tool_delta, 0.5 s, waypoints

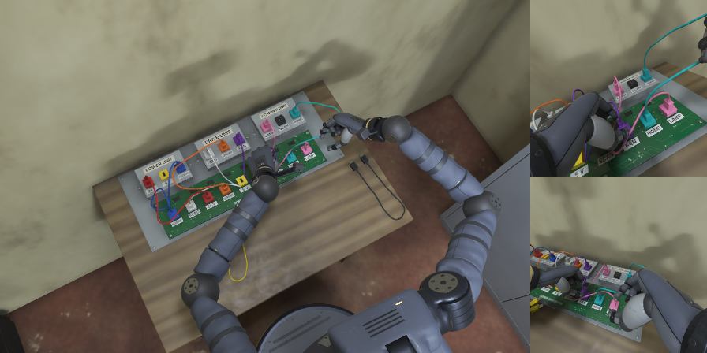R 213 1333 610, -49 83 -26, -48 0 88, 14, tips 15 26 124, 15 67 125, 6 43 74, -10 40 66, -21 39 59. L 64 1435 586, 30 93 22, 39 10 -92, 3, tips 19 -35 124, 16 -60 126, 6 -45 63, -10 -43 56, -22 -42 51. Base. Camera 1489, 2 94 35, 100 -3 0

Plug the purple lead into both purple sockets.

R500501500500500500501t500500500i500500500m500501499r500500500l500500499 L494504513498499504497t501465483i508537481m500500501r500500500l500500500 B500500500
